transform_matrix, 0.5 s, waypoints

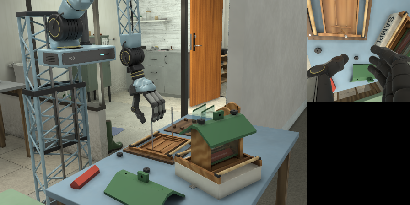R 584 42 199, 31 3 -95, 94 15 31, 54, tips 0 -39 176, 30 38 178, 0 38 178, -30 38 178. Base. Camera 1483 -933 609, -64 72 -25, 75 66 -3
matrix: -0.152 0.938 0.310 0.584 0.988 0.151 0.026 0.042 -0.023 0.310 -0.950 0.199; gripper: 0.054; thumb: 0.000 -0.039 0.176; index: 0.030 0.038 0.178; middle: 0.000 0.038 0.178; ring: -0.030 0.038 0.178
base: 0.000 0.000 0.000

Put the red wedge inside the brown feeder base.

matrix: -0.177 0.828 0.532 0.537 0.947 0.290 -0.135 -0.154 -0.266 0.480 -0.836 0.158; thumb: 0.000 -0.040 0.176; ring: -0.030 0.039 0.178
